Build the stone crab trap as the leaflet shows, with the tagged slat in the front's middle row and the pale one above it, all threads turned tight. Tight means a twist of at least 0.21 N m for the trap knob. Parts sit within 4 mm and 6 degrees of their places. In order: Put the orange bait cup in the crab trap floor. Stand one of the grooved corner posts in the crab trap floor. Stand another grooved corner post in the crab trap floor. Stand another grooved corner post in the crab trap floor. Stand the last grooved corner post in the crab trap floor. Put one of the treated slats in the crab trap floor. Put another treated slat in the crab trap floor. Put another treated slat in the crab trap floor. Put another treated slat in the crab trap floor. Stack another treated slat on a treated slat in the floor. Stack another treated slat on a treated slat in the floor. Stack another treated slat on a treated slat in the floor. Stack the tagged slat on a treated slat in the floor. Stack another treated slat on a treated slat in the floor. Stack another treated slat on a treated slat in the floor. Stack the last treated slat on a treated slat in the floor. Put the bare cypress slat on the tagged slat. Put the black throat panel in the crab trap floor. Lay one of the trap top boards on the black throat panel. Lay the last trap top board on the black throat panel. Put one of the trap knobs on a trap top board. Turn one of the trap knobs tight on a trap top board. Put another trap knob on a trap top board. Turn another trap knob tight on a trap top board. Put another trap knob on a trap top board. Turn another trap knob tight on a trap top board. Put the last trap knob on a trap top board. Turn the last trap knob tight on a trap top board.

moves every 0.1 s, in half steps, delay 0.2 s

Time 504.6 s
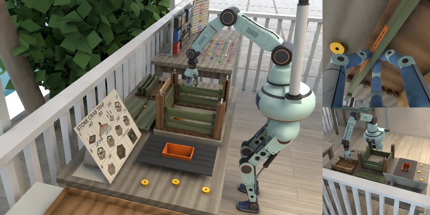C528 R558720742499600500404499527013t500481647i510506648m488507647e607591714

Rt500508497i491494494m510494496
Rt500514493i485490488m517490490
Rt500517492i482487486m519489488
R500496500i483488487
R500478500t500516492
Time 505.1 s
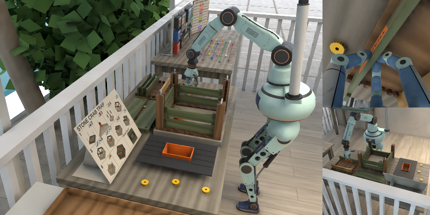C528 R558720742499600500404499527006t500483646i505505645m493505645e607591714

R500458500
R500436500
R500422500
R500430500
R500448500
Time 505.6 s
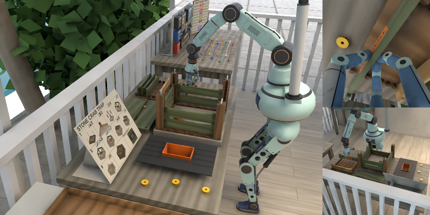C528 R558709742499600500404499527005t500483646i505504645m494505644e609585712

R500472500
hold
hold
hold
R498474499
R498442495501500498500
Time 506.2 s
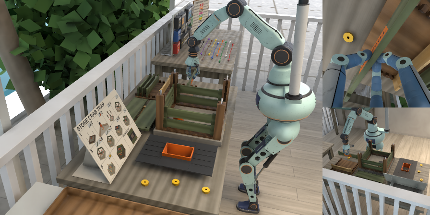C528 R558700742499600500404499527005t500483646i505504645m494505644e613578710

R499414480
R497398463499500497500
R498398439
R497406419
R496424404499500497500
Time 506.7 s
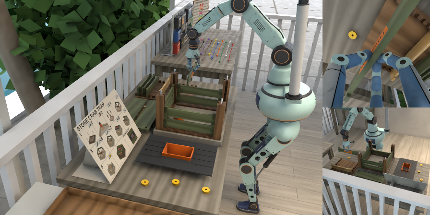C528 R558683738500600500404500527005t500483646i505504645m494505644e619569704

R496440393
R499452386497500497500
R505458382
R516464380
R526468382
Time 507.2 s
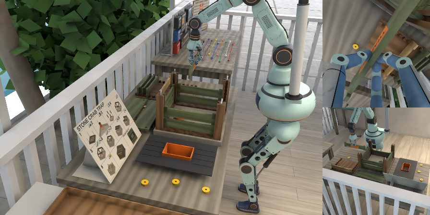C528 R557663711501600500404501527005t500483646i505504645m494505644e628556689

R534472384497498497500
R542476385
R552480387
R557484389
R563488391497500497500
